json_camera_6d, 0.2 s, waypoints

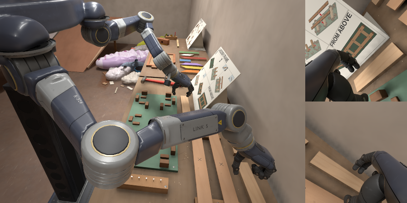R 298 220 550, -2 88 48, 100 6 -7, 57, tips 15 11 124, 24 83 125, 6 83 125, -10 40 66, -22 39 60. L 156 -44 966, -1 60 80, -100 -6 4, 57, tips 15 -11 124, 24 -82 125, 6 -83 125, -10 -40 66, -21 -39 60. Base. Camera 573, 3 -84 -55
{"right": {"position": [0.298, 0.220, 0.550], "rotation": [0.092, -0.475, 0.875, 0.996, 0.063, -0.070], "gripper": 0.057, "thumb": [0.015, 0.011, 0.124], "index": [0.024, 0.083, 0.125], "middle": [0.006, 0.083, 0.125], "ring": [-0.010, 0.040, 0.066], "little": [-0.022, 0.039, 0.060]}, "left": {"position": [0.156, -0.044, 0.966], "rotation": [-0.071, 0.797, -0.600, -0.997, -0.061, 0.038], "gripper": 0.057, "thumb": [0.015, -0.011, 0.124], "index": [0.024, -0.082, 0.125], "middle": [0.006, -0.083, 0.125], "ring": [-0.010, -0.040, 0.066], "little": [-0.021, -0.039, 0.060]}, "base": [0.000, 0.000, 0.000]}

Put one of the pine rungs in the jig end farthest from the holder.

{"right": {"position": [0.307, 0.223, 0.565], "rotation": [0.062, -0.489, 0.870, 0.998, 0.058, -0.039], "gripper": 0.057, "thumb": [0.015, 0.011, 0.124], "index": [0.024, 0.083, 0.125], "middle": [0.006, 0.082, 0.125], "ring": [-0.010, 0.040, 0.066], "little": [-0.021, 0.039, 0.060]}, "left": {"position": [0.156, -0.043, 0.966], "rotation": [-0.069, 0.796, -0.602, -0.998, -0.059, 0.037], "gripper": 0.057, "thumb": [0.015, -0.010, 0.124], "index": [0.024, -0.082, 0.125], "middle": [0.006, -0.083, 0.125], "ring": [-0.010, -0.040, 0.066], "little": [-0.021, -0.039, 0.060]}, "base": [0.000, 0.000, 0.000]}
